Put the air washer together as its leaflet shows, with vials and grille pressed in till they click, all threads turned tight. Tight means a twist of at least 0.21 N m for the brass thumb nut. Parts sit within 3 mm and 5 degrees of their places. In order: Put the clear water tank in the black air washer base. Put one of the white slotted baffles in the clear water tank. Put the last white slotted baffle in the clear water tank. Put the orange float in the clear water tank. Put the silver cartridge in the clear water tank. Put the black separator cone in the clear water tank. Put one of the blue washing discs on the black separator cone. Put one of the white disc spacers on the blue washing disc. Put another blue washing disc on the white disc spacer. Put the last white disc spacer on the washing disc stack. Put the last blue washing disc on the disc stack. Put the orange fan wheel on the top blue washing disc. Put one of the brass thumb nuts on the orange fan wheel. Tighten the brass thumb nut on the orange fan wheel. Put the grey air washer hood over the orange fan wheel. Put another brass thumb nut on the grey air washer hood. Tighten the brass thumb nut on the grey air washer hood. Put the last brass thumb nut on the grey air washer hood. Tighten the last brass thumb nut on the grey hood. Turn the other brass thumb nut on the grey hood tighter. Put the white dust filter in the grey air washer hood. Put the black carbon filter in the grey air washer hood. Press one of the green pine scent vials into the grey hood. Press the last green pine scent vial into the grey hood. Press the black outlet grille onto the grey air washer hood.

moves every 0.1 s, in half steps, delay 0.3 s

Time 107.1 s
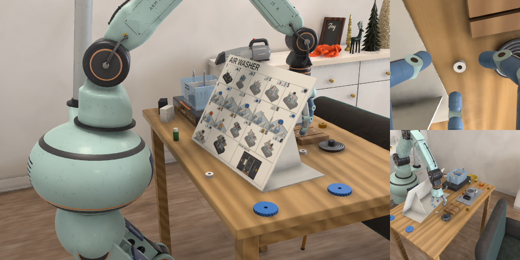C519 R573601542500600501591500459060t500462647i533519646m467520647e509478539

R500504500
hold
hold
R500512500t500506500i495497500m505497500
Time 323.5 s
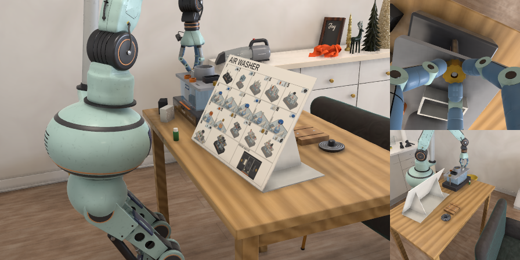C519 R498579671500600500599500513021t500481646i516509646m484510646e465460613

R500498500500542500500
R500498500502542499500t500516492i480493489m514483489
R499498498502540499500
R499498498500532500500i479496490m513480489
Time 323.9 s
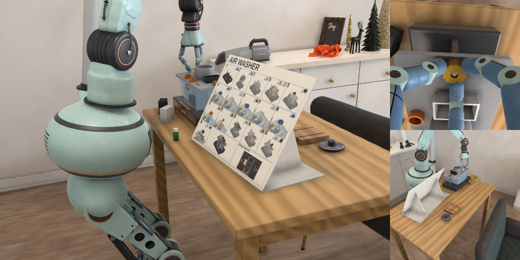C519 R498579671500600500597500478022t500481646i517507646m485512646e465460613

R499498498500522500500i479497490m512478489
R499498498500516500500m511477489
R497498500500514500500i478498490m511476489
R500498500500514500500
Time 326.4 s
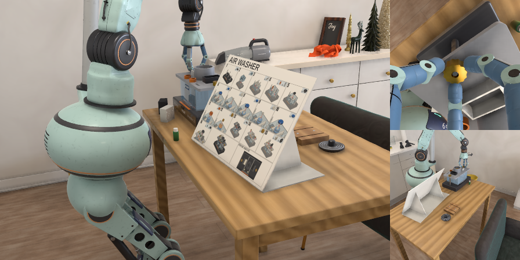C519 R498579671500600500566500425029t500477646i520509646m480511646e465460613

R500484500t500499500
R500470500i500501500
R500456500
R500452500
R500464500
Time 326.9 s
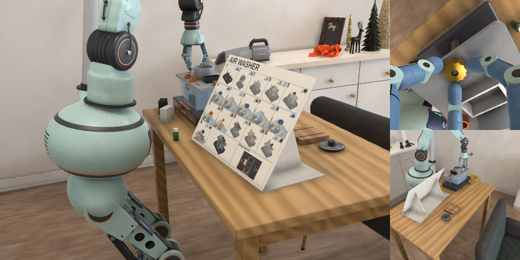C519 R498577671500600500566500425033t500476646i522511646m479512646e465459612

R500482500
R500494500
hold
R500500500
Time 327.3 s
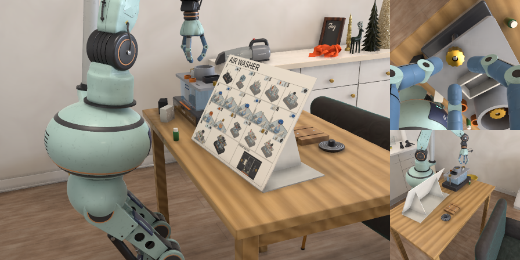C519 R498568671500600500566500425033t500476646i522512646m479512646e462457608

hold
B496499500
B486495500
B472490500
B459486500
B450483500
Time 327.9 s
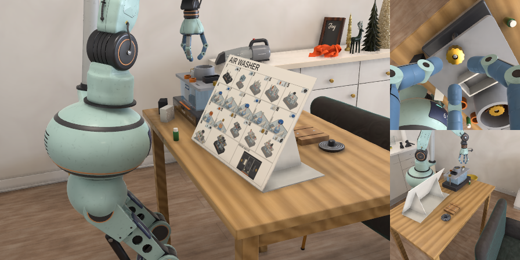C519 R498568671500600500566500425033t500476646i522512646m479512646e461457608

B447481500
B449482500
B456485500
B466488500
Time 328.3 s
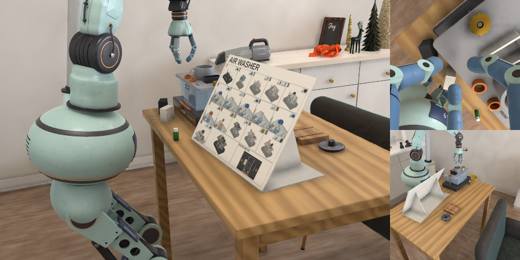C519 R481568659500600500566500425033t500476646i522512646m479512646e443457594

B482494500
hold
hold
hold
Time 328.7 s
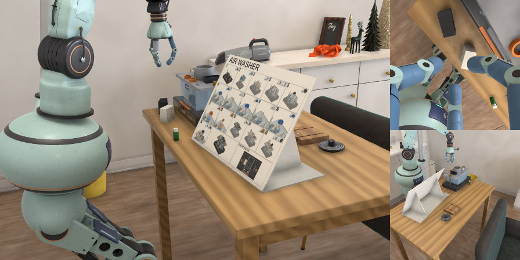C519 R467567648500600500566500425033t500476646i522512646m479512646e431457585

hold
hold
hold
hold
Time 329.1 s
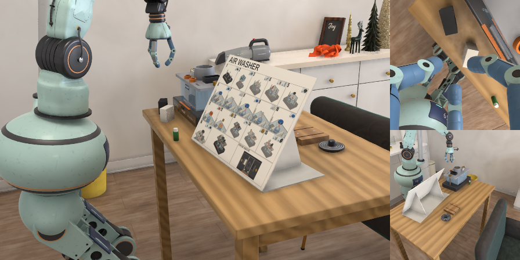C519 R467568648500600500566500425033t500476646i522512646m479512646e431457584

hold
hold
R500490500500496500500t500491500i507504500m493504500
R500480497500490500500
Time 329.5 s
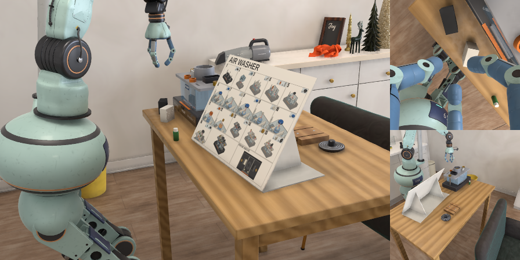C519 R466568648500600500566500425033t500476646i522512646m479512646e430457584

R503468490500482500500
R509464481500474500500t500498500
R515476464500468500500
R522498449500466500500
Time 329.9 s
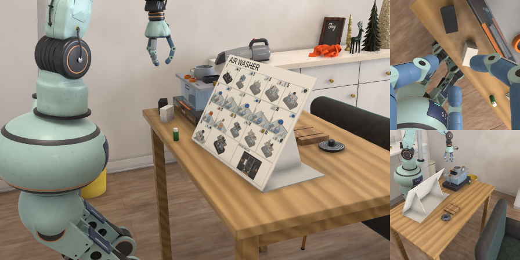C519 R466565647500600500568500427044t500469646i526514646m474515646e430456583

R520530453499466498500
R515554464499464498500
R511568477498464501500
R508576484500464500500
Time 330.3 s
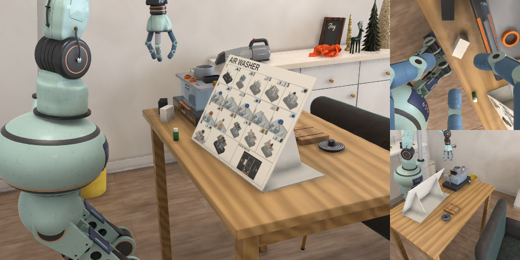C519 R469561640500600501583501444049t500467646i528516646m472516646e428454577

R504580489499464498500
R501582492499464498500
R500578497500466500500
R502568499502472499500
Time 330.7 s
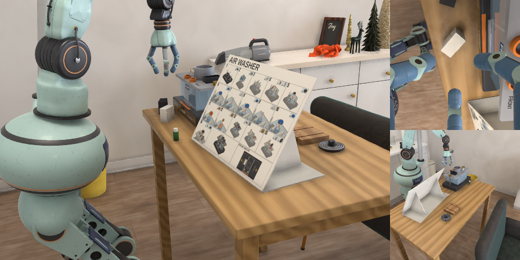C519 R472575634500600500595501469049t500467646i528516646m472516646e432456581

R500550497502480499500
R499530498500488500500
R500514500500494500500
hold
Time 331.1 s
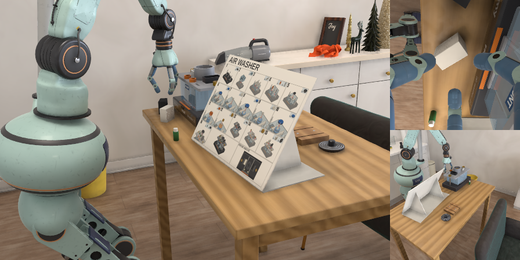C519 R472593633500600500600500495049t500467646i528516646m472516646e440462590

R500500500
hold
R500502500
R500512500
R500524497
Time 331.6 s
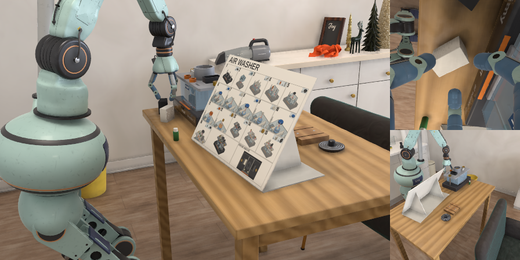C519 R472596633500600500600500499049t500467646i528516646m472516646e441463591

R500534497
R500538500
R500536500
R500528500
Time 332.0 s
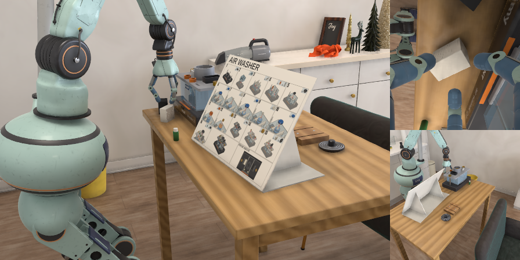C519 R472600633500600500600500499049t500467646i528516646m472516646e442465593

R500514500
hold
hold
Rt500504500i496498500m504498500
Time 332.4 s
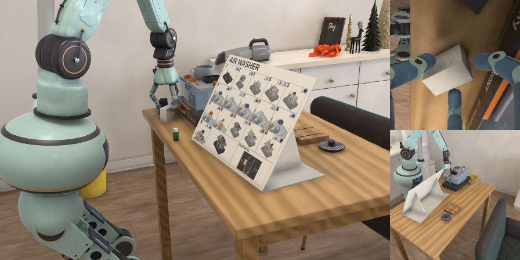C519 R472607633500600500600500499049t500467646i528516646m472516646e446469597

hold
Rt500504500
Rt500504500i496498500m504498500
Rt500504500i496498500m504498500
Rt500504500
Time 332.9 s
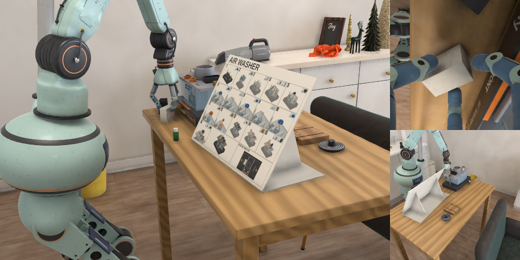C519 R472607633500600500600500499043t500470646i525514646m475514646e446469597

Rt500504500i496498500m504498500
Rt500504500i496498500m504498500
Rt500499500m499500500
Rt500502499i497498499m503498499
R500502500t500506498i494496497m507495497
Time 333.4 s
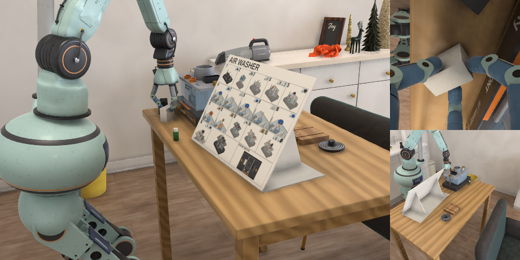C519 R472606633500600500600500499033t500475647i521512646m479513647e446469597

Rt500510496i491495495m512493494
R500498500m511493495
R500486500500502500500t500508497
R500470500
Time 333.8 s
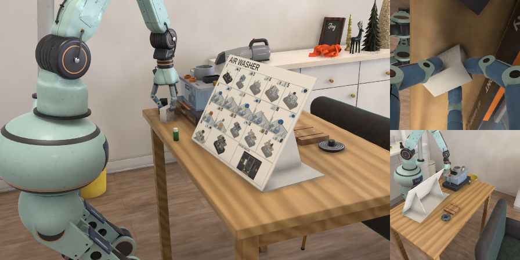C519 R472607633500600500600500499030t500477646i519511646m480512646e446469597

R499444498500506500500
R499418498500512500500i492496497
R500402500500516500500
R500394500500518500500
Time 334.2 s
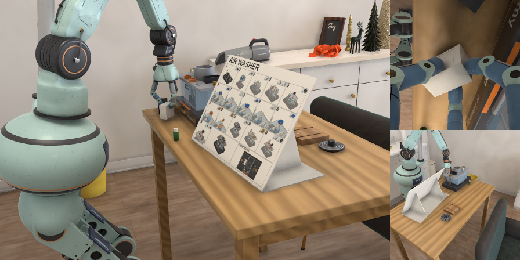C519 R472602633500600500600500498029t500477646i518511645m480512646e445467595

R503390500500520500500
R507392502498520501500
R512390506498520501500
R518394511498522501500
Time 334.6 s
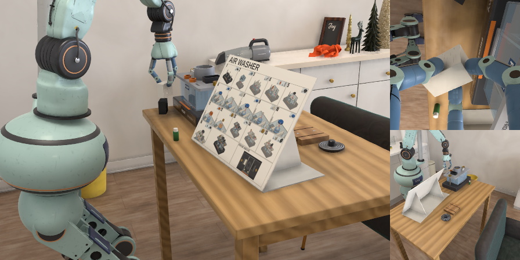C519 R472577632501600501599499483029t500477646i519511645m480512646e432456581

R531398519500524500500m509492496
R545408527500526500500
R566430538498528501500
R581462549498526501500
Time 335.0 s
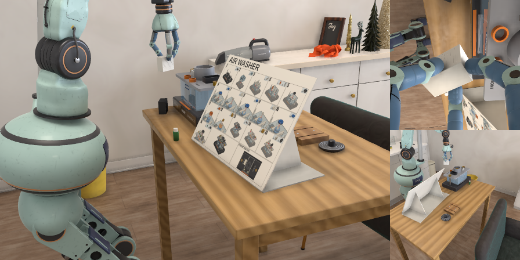C519 R475557634500600500595500470029t500477646i518511645m480512646e427454574

R593494555498524501500
R592520557500520500500
R590536558500520500500
R577546557500522497500
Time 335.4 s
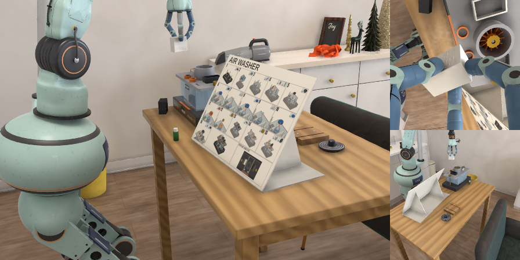C519 R493544644499600500587500450029t500477646i518511645m480511646e436458583

R540562547500520497500i494495497m510492495
R502572533502516499500
R489562518502510499500
R492540506
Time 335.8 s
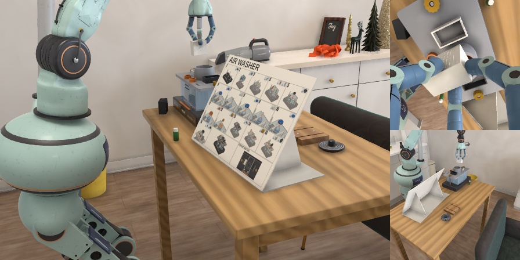C519 R507551655499600499579500438029t500477646i518511645m480511646e447467594

R497520502
hold
R500502500
hold
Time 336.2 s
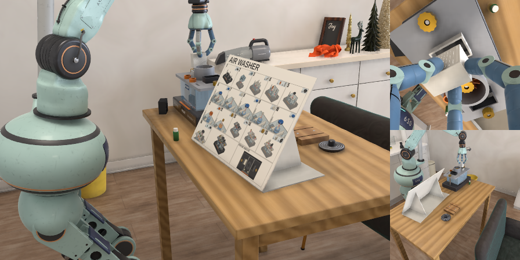C519 R506563658499600500575500434029t500477646i518510645m480511646e450471598

hold
R502502499500502500500
R503504500500502503500
R504506499501502504500
R504506499
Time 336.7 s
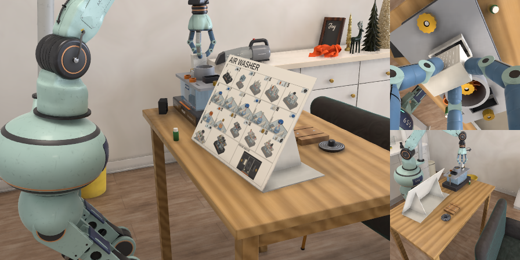C519 R506563658500600500575500434029t500477646i518510645m480511646e450471598

R502506499
R500508500
R500510500
R500510500
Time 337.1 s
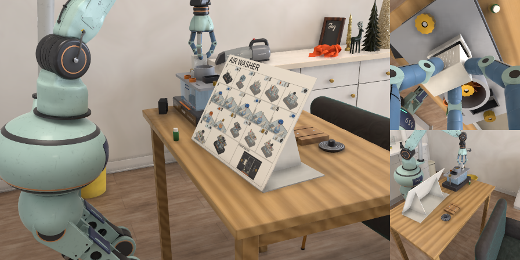C519 R507564658498600500574502433029t500477646i518510645m480511646e451472599

R500510500
R500510500
R500510500t500509497i494497498
R500510500
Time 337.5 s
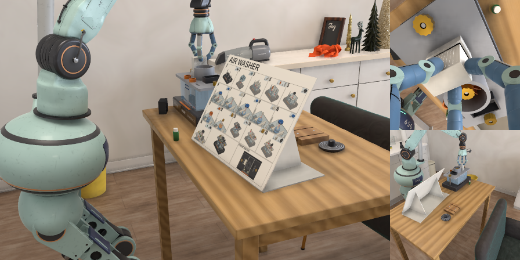C519 R507566658498600500574502433029t500477646i518510645m480511646e451473599

R500510500
R500510500
hold
hold
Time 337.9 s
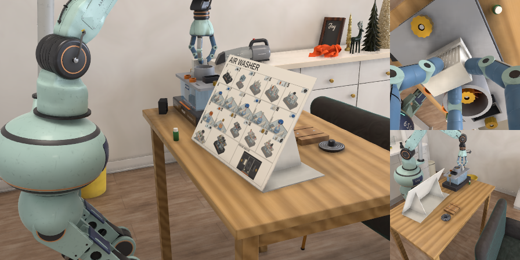C519 R507568658498600500574502433029t500477646i519511646m480511646e452473600

hold
Rt500504498i497498499m505495498
Rt500499500i499500500m501500500
Rt500498500i502501500m498501500
Rt500497500i503502500m497502500
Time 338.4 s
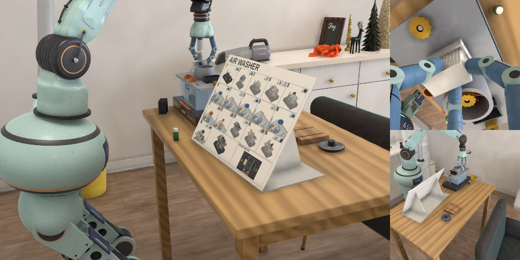C519 R507570658498600500574502433029t500477646i519511646m480511646e452474600

hold
hold
hold
hold
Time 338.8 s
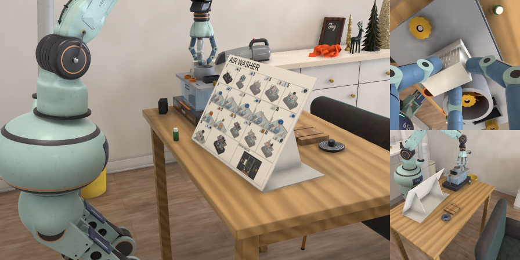C519 R507570658498600500574502433034t500474646i521512646m478513646e452474600

R500494500
R500482500m499501500
R490468500500494500500i501501500m499500500
R474456499500480500500i502501500
R447464499500468500500t500499500
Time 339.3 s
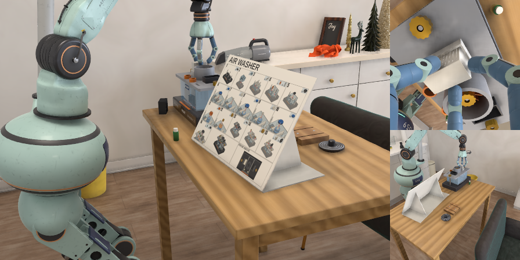C519 R507569658498600500574502433037t500473646i522513646m477513646e452474600

R417486502500458500500
R400510502500452500500
R395526503500446497500m500501500
R404540501500444497500
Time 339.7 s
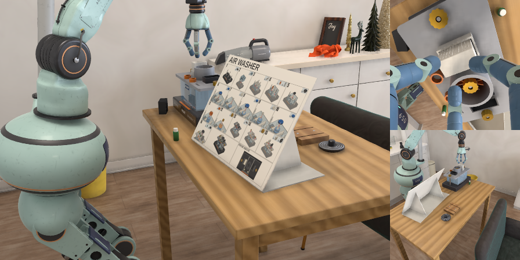C519 R501561658498600500582502443038t500473646i523513646m476513646e447469597

R411554501500440500500
R427572502500440500500
R444588502500440500500
R464594502501444502500
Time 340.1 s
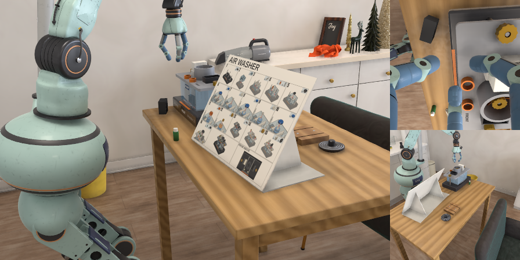C519 R479566659500600500598500479039t500472646i524514646m476514646e438463594

R483590500501454502500
R494574499500466500500
R500548500500480500500
R499526498500490500500
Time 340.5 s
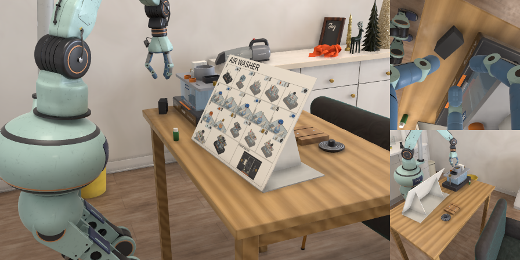C519 R467584659500600500597500523039t500472646i524514646m476514646e437465599

R500510500
R500502500
hold
hold
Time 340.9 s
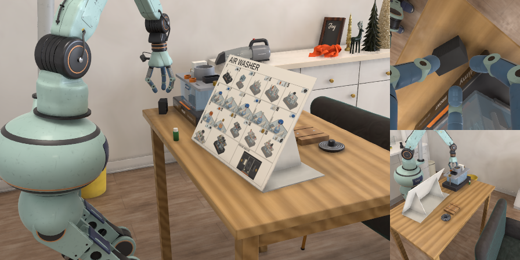C519 R466596659500600500592500540039t500472646i524514646m476514646e440470605

R500512497t500495500i505503500m495502500
R500524497
R502534499
R500540500
R500536500
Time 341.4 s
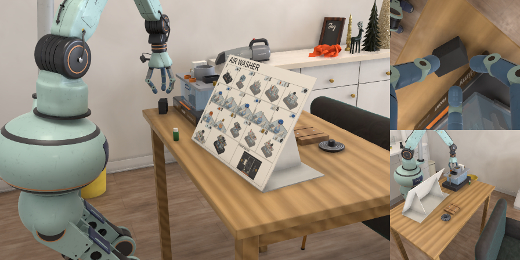C519 R466597659500600500592500540041t500471646i524514646m475515646e440470605

R500528500
R500516500
hold
hold
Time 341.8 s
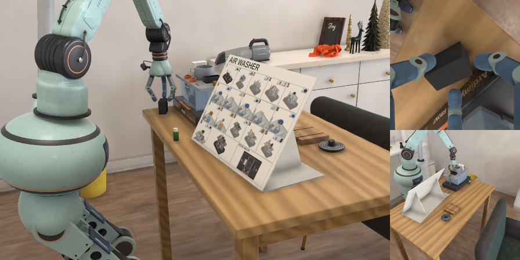C519 R466605658500600500592500540050t500467646i529516646m471516646e443474609

Rt500505500i497498500m504498500
hold
Rt500505500i497498500m504498500
Rt500505500i497498500m504498500
Rt500505500i497498500m504498500
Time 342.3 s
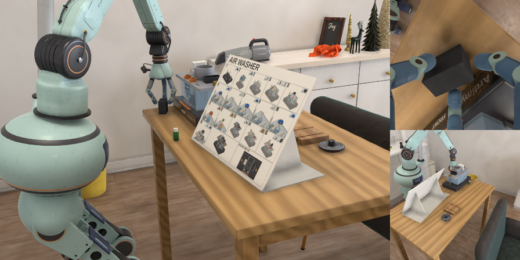C519 R466607658500600500592500540049t500468646i528516646m472516646e443475610

Rt500505500i497498500m504498500
Rt500505500i497498500m504498500
Rt500499500i496498500m499500500
Rt500499500m499500500
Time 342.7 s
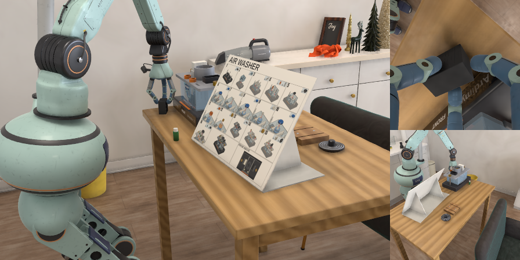C519 R466607658500600500592500540036t500476646i524514646m477513646e443475610

Rt500501499i500501500m501499499
Rt500506499i497498499m506496498
Rt500509497i493496497m510494496
R500498500t500510496i490494495m512492495
R500488500500502500500
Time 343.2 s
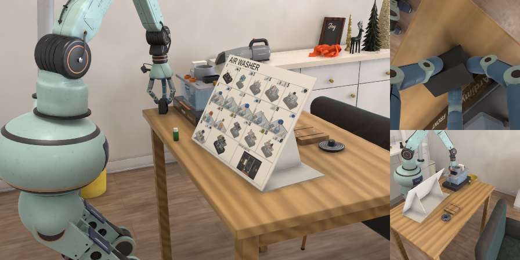C519 R466607658500600500592500540033t500476647i521512646m478513647e443475610

R500472500500506500500i491495496
R500444500500514500500t500508497
R500418500501522502500
R502402499501530502500
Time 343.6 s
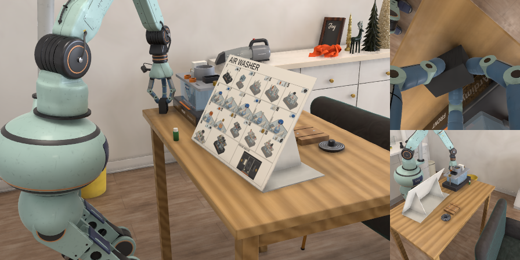C519 R466606658500600500592500540029t500479646i519511645m479513646e443475610

R505396496500534500500
R513398490498536501500
R524404485498536501500
R538416477500536500500
